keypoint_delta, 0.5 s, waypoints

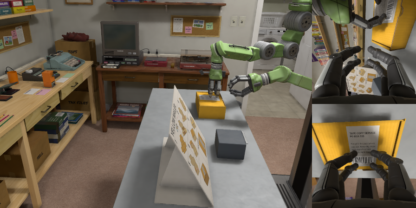R 332 541 1400, -2 100 0, 7 1 100, 30, tips 18 -23 147, 18 23 146, -18 23 147, -18 -23 146. L 396 465 1276, -94 34 9, 33 94 -4, 15, tips 19 16 147, 18 -15 146, -18 -15 147, -18 15 147. Base. Camera 1522, 0 40 92, 100 -1 0

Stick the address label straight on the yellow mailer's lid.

R508520500502501495503501504i500501500m500501500r500500500 L499499494501503500500503500t500500500m500499500r500500500 B500500500
